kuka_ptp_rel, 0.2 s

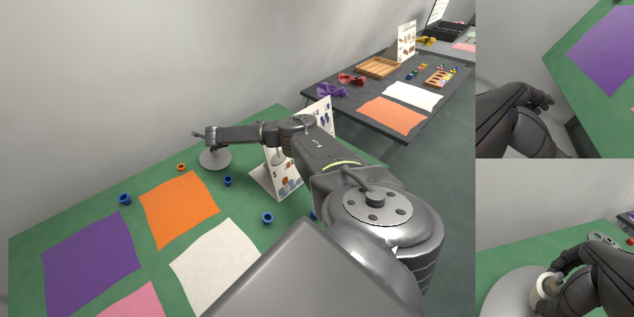R joints 64 44 -89 70 -147 59 -62, 644 -355 934, 28 15 -95, 47 -88 0, 30, tips 13 16 104, 21 59 105, 6 60 105, -9 36 47, -18 35 43. L joints 43 98 -86 118 27 -22 65, 369 432 960, 0 0 -100, -100 0 0, 81, tips 13 10 103, 18 -89 104, 3 -90 105, -11 -90 102, -24 -88 86. Torso joints 860. Base. Head -40 48. Camera 114 -50 1528, 51 -43 -74, -64 -77 0

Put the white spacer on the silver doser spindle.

R: PTP_REL {A1 -0.49, A2 -0.42, A3 -0.11, A4 -0.71, A5 -0.36, A6 -0.55, A7 0.36}
R: GRIP(15.0)
